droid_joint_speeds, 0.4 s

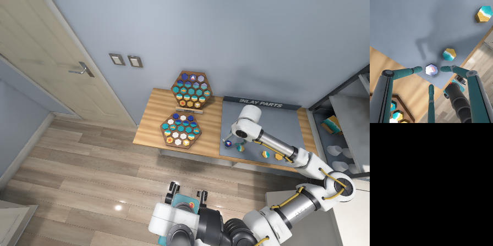R joints 109 52 -88 125 104 -96 -115, 504 -178 71, 0 0 -100, -99 -16 0, 57, tips 0 -35 200, 30 18 200, -30 17 200. Torso joints 272. Base. Camera 130 8 879, 46 13 -88, 26 -97 -1

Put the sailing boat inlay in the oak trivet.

[-0.02, 0.01, -0.01, 0.01, -0.02, 0.01, 0.00, 0.67, 0.000, 0.000, 0.000, 0.000, 0.000, 0.000, 0.000, 0.000, 0.000, 0.000, 0.000, 0.000, 0.000]
